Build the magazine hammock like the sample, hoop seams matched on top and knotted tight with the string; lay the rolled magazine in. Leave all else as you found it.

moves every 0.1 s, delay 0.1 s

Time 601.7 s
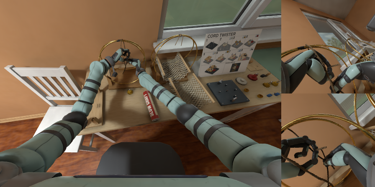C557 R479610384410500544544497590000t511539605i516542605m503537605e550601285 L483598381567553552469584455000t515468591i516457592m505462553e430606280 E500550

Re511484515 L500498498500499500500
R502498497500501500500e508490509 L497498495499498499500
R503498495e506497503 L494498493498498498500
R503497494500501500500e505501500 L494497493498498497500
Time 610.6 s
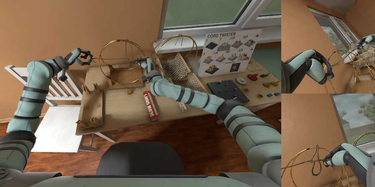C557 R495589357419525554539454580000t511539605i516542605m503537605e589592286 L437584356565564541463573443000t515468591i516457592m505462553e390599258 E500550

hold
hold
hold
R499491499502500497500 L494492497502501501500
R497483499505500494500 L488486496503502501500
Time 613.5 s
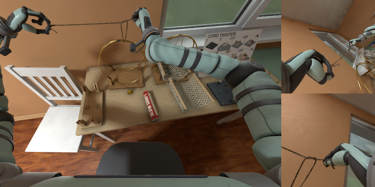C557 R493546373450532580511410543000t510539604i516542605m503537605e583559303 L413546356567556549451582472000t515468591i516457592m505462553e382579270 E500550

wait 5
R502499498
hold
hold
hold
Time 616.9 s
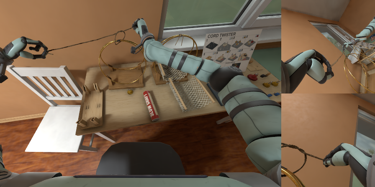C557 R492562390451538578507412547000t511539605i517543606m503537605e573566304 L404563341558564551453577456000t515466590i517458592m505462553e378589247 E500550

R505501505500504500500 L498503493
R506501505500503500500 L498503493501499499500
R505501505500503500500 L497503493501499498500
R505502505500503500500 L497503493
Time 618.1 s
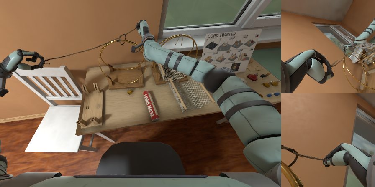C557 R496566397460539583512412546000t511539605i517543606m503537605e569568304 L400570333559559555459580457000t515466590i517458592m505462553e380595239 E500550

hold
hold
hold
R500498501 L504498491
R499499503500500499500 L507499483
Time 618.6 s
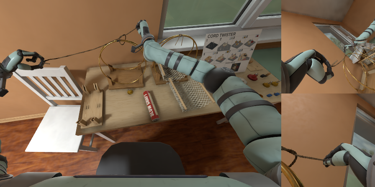C557 R496566398460539583512412546000t511539605i517543606m503537605e569568304 L400570333559559555459581457000t515466590i517458592m505462553e380595239 E500550

R498499503500499499500 L509499480501500501500
R498499503500499499500 L509499481
R499499504500499499500 L508499481500500501500
R498500504500499499500 L508499481
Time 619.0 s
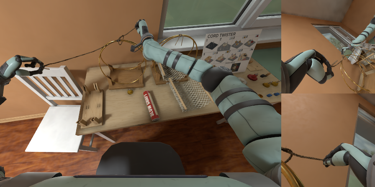C557 R495566400460539583510412547000t511539605i517543606m503537605e567567305 L403570325558560555459580457000t515466590i517458592m505462553e381597232 E500550

R498499504500499499500 L508499481500500501500
R498499504500499498500 L508499481
R498499503 L508499481
R498499503500499499500 L508499481500500501500
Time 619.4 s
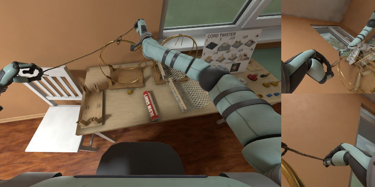C557 R493567402460540582507412547000t511539605i517543606m503537605e564566305 L406571317557560556458580457000t515466590i517458592m505462553e382599224 E500550

R498499504500499499500 L508499481
R499499504500499499500 L508500482
R499499503500499499500 L508500482500500500500
R498499503500499499500 L508499481500500501500
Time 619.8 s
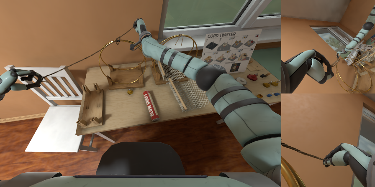C557 R492567404459541581505412547000t511539605i517543606m503537605e561566306 L409571309556561556457579456000t515466590i517458592m505462553e384600217 E500550

R498499504500499499500 L508499481
R498499503500499499500 L507499483
R499499501500499499500 L505499490
hold
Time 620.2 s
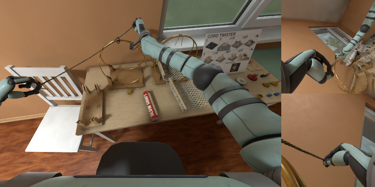C557 R490568406458542581503412547000t511539605i517543606m503537605e558565306 L411571302555561556457579456000t515466590i517458592m505462553e387601209 E500550

hold
L501498499
hold
hold
hold
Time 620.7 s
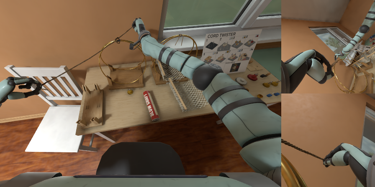C557 R490568407458542581502412547000t511539605i517543606m503537605e558565306 L412571302556561556457579456000t515466590i517458592m505462553e387601209 E500550

hold
R503499501t503517494i500486495m501496498 L500500498t501492496i502509494
R505500503t503518493i500485494 L499501497t501492495i502510493
R506500504t503519492m501495497 L499501497
R506500504 L499501497t501492495
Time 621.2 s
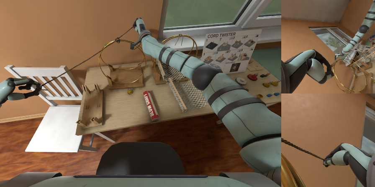C557 R492569408458542580502412547000t512539605i515544606m504536605e558565306 L411572301556561556457579456000t515466590i516458592m505462553e387601208 E500550

R505500504 L499501497500500501500
R505500504 L499502496
R505500504t502520492 L499502496
R505500503 L500501497
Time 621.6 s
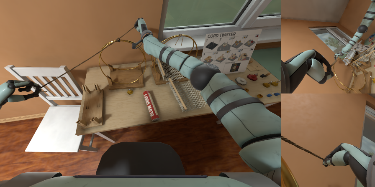C557 R493569411458542581502412547000t513538605i515544606m506537605e556565306 L410574300555562556456579456000t515466590i516458591m505462553e388601207 E500550

R504499501 L500500498
hold
hold
hold
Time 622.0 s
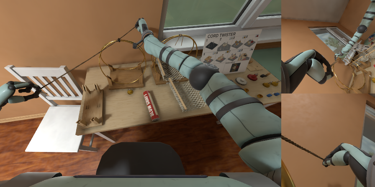C557 R494570412458542581502412547000t513537605i515543606m505536604e555565306 L410574300555562556456579456000t514466589i516458591m505462553e389602206 E500550

hold
R501497498
hold
hold
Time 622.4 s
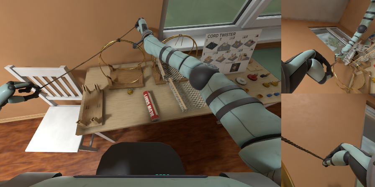C557 R494570412458542581502412547000t513537605i515543606m505536604e555565306 L410574300555562556456579456000t514466589i516459591m505462553e389602206 E500550

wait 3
R502497499498497499500 L501498498500499500500
R503497500495494498500
R503498500495494498500
R502498500496495498500
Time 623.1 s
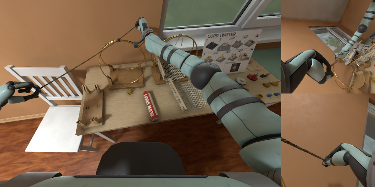C557 R494570412456544578500413549000t513537605i515543606m505536604e556563306 L410574300555562556457579456000t514466589i516459591m505462553e389602206 E500550

R502498499497496498500
hold
hold
hold
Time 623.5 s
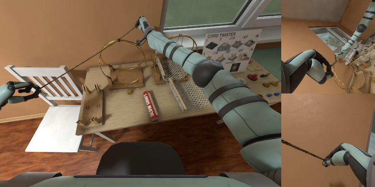C557 R495570412453550572494416554000t513537605i515543606m505536604e557562306 L410574300555562556457579456000t514466589i516459591m505462553e389602206 E500550

hold
R502498499 L501498497
R503498501 L500498496
R503498501 L499499496
R503498500 L499499497
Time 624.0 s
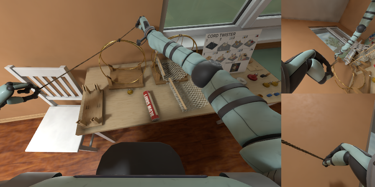C557 R495570413453550572494416554000t513537605i515543606m505536604e556562306 L410574299555562556457579456000t514466589i516459591m505462553e389602205 E500550

L500498497
L500498498
hold
hold
R503498499 L500498497
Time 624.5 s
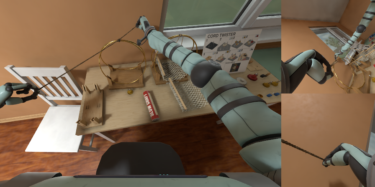C557 R495570413452550572494416554000t513537605i515543606m505536604e555562306 L409574299555562556457579456000t514466589i516459591m505462553e389602205 E500550

R503498500 L499498496
R503498500
Rm499497498
hold
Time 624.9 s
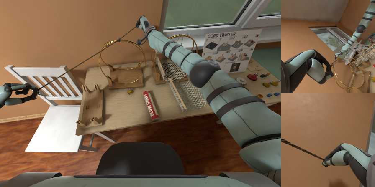C557 R496570414452550572493416554000t513537605i515543605m505535604e554562306 L409574298555562556457579456000t514465589i516459591m505462553e389601205 E500550

hold
R503497499 L500498496
R504497500 L499498496
hold
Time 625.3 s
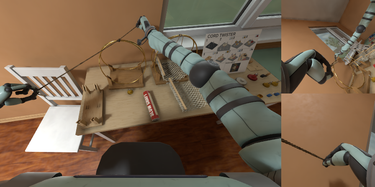C557 R496570414452550572493416554000t512537605i515543605m505535604e554562306 L409574298555562556457579456000t514465589i516459591m505462553e389601204 E500550

L499498497
hold
hold
R503497498
R504497499 L499498496
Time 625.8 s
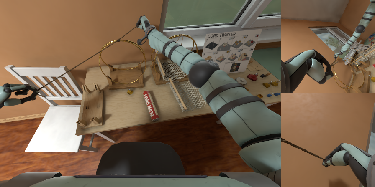C557 R496570415452550572494416554000t512537605i515543605m505535604e553562306 L408574298555562556456578456000t514465590i516458592m505462553e389601204 E500550

hold
hold
hold
R502497495501497499500 L506500502502501499500
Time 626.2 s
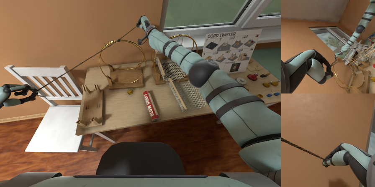C557 R496570415453550572494416554000t512537605i515543605m505535604e553562306 L408574297555562556456578456000t514465590i516458592m505462553e389601204 E500550

R502497491502494497500 L512502507503503499500
R501498488503491495500 L516503510504504499500t502492496
R500499487503489494500 L517504511504504499500
R499499486503489494500 L517505509503503500500
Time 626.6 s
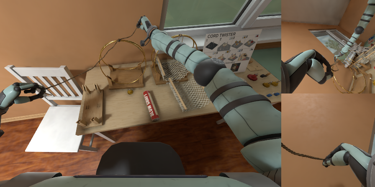C557 R496570413449550570486415551000t512537605i515543605m505535604e557560307 L413576301558559556456581461000t514465589i516459591m505462553e391604208 E500550

R499499486502490494500 L519507507501503501500
R500499488502491495500 L525510505500504503500
R501498490502493497500 L530514504499504504500
R501498494501496498500t502512496i501491497m499503500 L531516504499504505500
